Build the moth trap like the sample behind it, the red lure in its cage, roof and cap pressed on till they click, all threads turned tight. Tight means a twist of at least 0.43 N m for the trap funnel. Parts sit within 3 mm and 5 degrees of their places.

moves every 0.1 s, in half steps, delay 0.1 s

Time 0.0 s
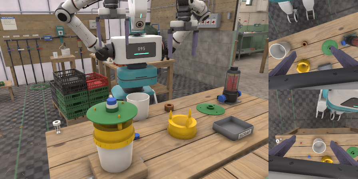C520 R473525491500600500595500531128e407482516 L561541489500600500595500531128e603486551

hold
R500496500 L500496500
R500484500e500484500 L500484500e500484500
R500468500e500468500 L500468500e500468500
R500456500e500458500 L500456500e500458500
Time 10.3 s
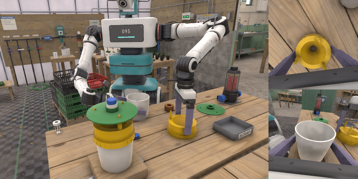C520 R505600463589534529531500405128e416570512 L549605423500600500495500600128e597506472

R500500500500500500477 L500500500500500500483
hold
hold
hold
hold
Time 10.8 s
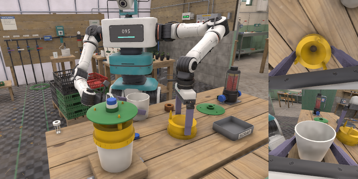C520 R505600463589534529531500405109e416570512 L549605423500600500495500600128e597506472

hold
R499498499500500500494
L500500500500500500491
R500500500
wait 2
L499482501500498500504
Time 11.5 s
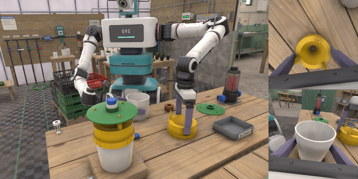C520 R505600463589534529531500405109e416570512 L549605423500600500495500600117e597506472

L499464501500496500500
L493444505500488500500
L487432512500478500500
L474424523500472500500
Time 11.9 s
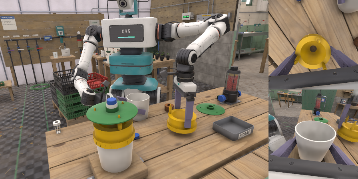C520 R505600463589534529531500405109e416570512 L548595424500600500488500599117e598503474

L461424535501468499500e495458506
L450432544501468499500
L443442551501468499500
L438450555500468500500
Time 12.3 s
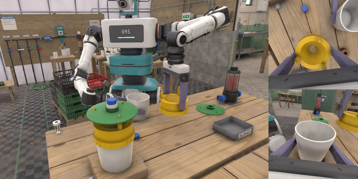C520 R505600463589534529531500405109e416571512 L539580432500600500465500593117e598495475

L435458558500468500500
L430468561501468501500
L430476563501468501500
L430482563501468501500e455468487
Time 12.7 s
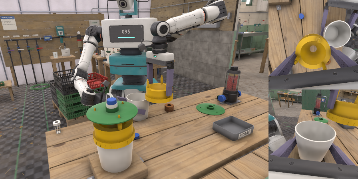C520 R505600463589534529531500405109e416570512 L524571445501600500443501582117e593489474

L431492562501468501500
L438502555501470501500
L447512544500476500500
L465520530500482500500
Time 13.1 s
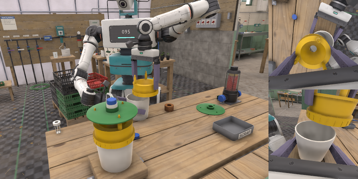C520 R505600463589534529531500405109e416571512 L509570458501600500425501567117e582483470

L480522517501486501500
L493516507
hold
hold
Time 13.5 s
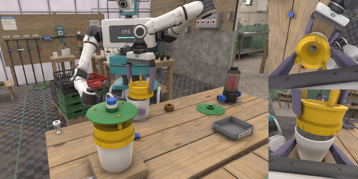C520 R505600463589534529531500405109e416571512 L506574461500600500420500560117e576483468

hold
L487502499
L477506501
L480510501
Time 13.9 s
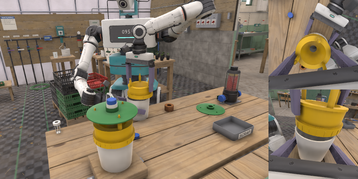C520 R505600463589534529531500405109e416571512 L504575461500600500420500560117e576483467

L490514499
L497516500499500501500
L500518500
L500518500
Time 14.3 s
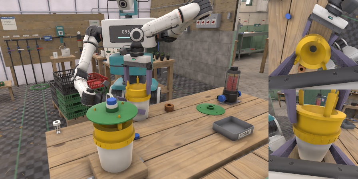C520 R505600463589534529531500405109e416571512 L502578461500600500420500561117e572485466

L500518500
L500510500
hold
R500498500500500500500
hold
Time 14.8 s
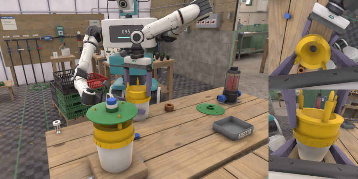C520 R505600463589534529531500405109e416571512 L502580461500600500420500561117e572486465

hold
L501508499501546499500e497504497
L501508499501592499500e498510496
L500508500500608500500e503516494
L500508500500610500500e503518494
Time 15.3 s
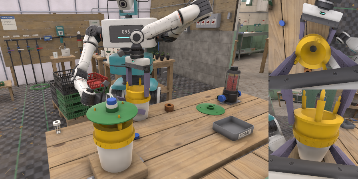C520 R505600463589534529531500405109e416571512 L502580461500600500445500584117e572486465

L500506500500610500500e503518494
L500506500500610500500
L500506500500612500500
L500506500500612500500e503512497
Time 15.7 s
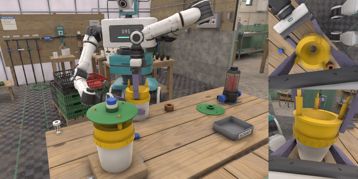C520 R505600463589534529531500405109e416570512 L502580461500600500524500597117e573490464

L500506500500610500500
L500504500500610500500
L500504500500610500500e503514497
L500504500500610500500
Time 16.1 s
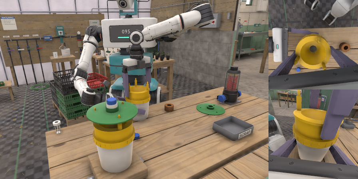C520 R505600463589534529531500405109e416570512 L502580461500600500588500547117e574493463

L500504500500610500500e504508498
L500504500500610500500
L500502500500602500500
L501502501500586500500
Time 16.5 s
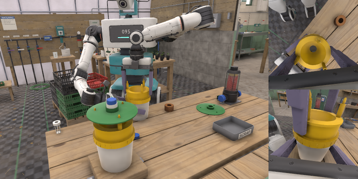C520 R505600463589534529530500405109e416571512 L502581461500600500594500467117e574495463

L500502503500554500500
L500502503500524500500e500498500
hold
hold
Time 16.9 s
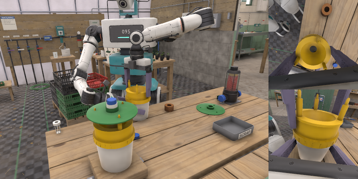C520 R505600462590534526528500404109e415571514 L502581461500600500575499434117e575496463

L500502500501518501500
L500502500501528501500
L500502500500520500500
L500502500500510500504
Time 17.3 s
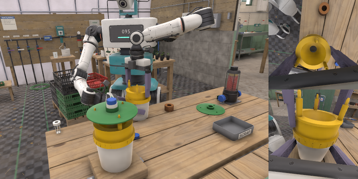C520 R505600463590534527529500404109e415571513 L502581461500600500568500427115e575496463

hold
L499500501500504500504
hold
hold
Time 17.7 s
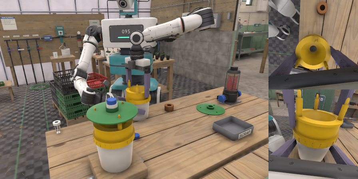C520 R505600462590534527529500404109e415571513 L502581461500600500567500426114e575496463

hold
L500502500500516500500
L500502500500526500500
L500502503500526500500
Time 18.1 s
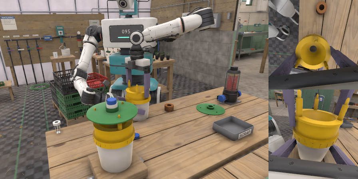C520 R505600462591534525527500404109e415571514 L502581461500600500565500424114e575496463

hold
hold
R500498506500486500519 L500502503500514500514
hold
hold
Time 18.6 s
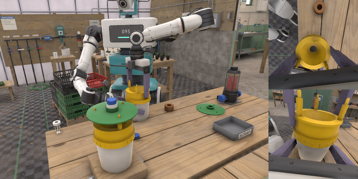C520 R505600462591534523525500403109e414572515 L502581461500600499562499421114e575497463

hold
L499500499
R499502501
R496500502 L500496500
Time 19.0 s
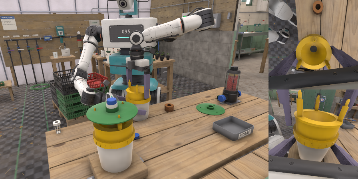C520 R505599463590534528530499405128e416571513 L502581461500600500558500418128e575497463

R480494495 L500478500
R461486487 L500458500
R439478481 L501436499e506466511
R425474479501500501492 L501420499500498500494e508458515
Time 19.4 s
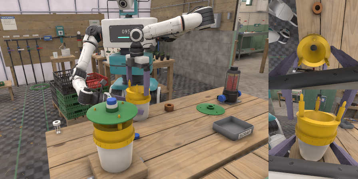C520 R501598461589534529531500405128e414569512 L502576461500600500557500418128e576495463

R421472475499500507500 L506420503500492500500e512462516
R421474475495500514475 L514430502501488499486e518470516
R421478475493500523500 L531450504501484499500e531480519
R421482475490500532483 L550468507500480500488e550490526
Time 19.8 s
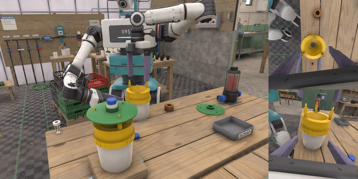C520 R484592456587540528531500405103e405564510 L503559462500600499561500421114e578487467

R420484472489500536500 L573486511500476500500e571502534
R420484472488500535483 L590500513501472499487e586516542
R418486472488500535500 L598516513501470499500e591526551
R418488472489500536485 L600526514501468499487e590534559
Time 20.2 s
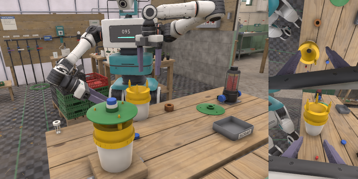C520 R464588449573565523530499405069e395551506 L521556464500600500576500436089e598489478

R418488469489500536500 L600530514500468500500e587544567
R416488468489498536500 L598536513500468500487e579548573
R415490467491500535500 L597540514501468499500
R415494467491500535500 L597542514501466499500
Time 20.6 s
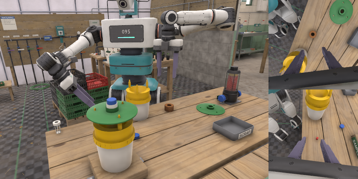C520 R447585443555582517531500405054e392543503 L541562467499600500589501454063e613497490

R415498467489500536500 L596544513500466497500
R416498465488500538500 L594548512500468497500
R414504464489500536500 L591550512501468499500
R417512464488500535500 L593550513501468499500
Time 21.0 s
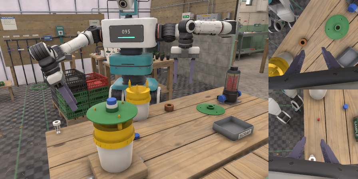C520 R428584435531595510530500405054e390534500 L562572470499600500597501478063e625510511

R429524466488500532500 L590552513499468499500
R442532472490500529500 L589554512499468499500e505542588
R462532482494500522500 L589556512500468497500e500538581
R484528491495500514500 L584560511500468497500
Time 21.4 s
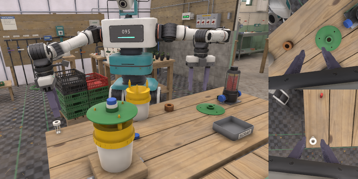C520 R412589428507600502530500405054e390531499 L582584473499600500600501502063e629521532

R494518497498500509500 L574558510500470500500
L560552508500474500500
L541544505499482499500
L524534503499488499500e496506510
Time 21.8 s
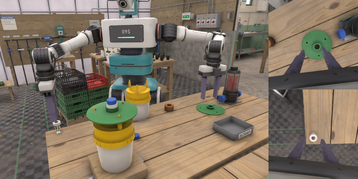C520 R410593427500600500530500405054e391532499 L598597476499600500597501525063e628524545

L510518501e497508503
L503506500499498499500
L500500500
hold
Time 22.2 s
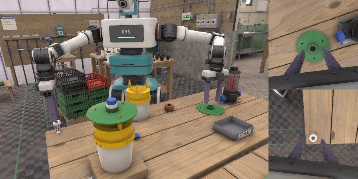C520 R410593427500600500530500405054e391532499 L602602476500600500595500530063e628525547

hold
hold
L497510500
L496522502
